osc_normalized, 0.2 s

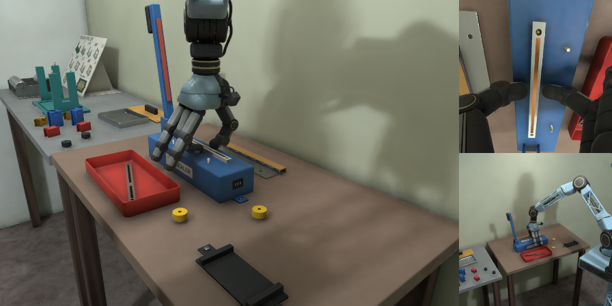R 765 101 65, 0 2 -100, -96 29 0, 19, tips 0 -23 157, 30 110 169, 0 19 159, -30 109 169. Camera 171 -388 355, 76 54 -36, 58 -81 1

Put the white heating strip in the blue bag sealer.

[0.000, -0.001, 0.082, -0.020, 0.000, 0.000, 0.62, 0.000, 0.007, 0.004, 0.000, 0.043, -0.036, 0.000, 0.000, 0.000, 0.000, 0.044, -0.038]
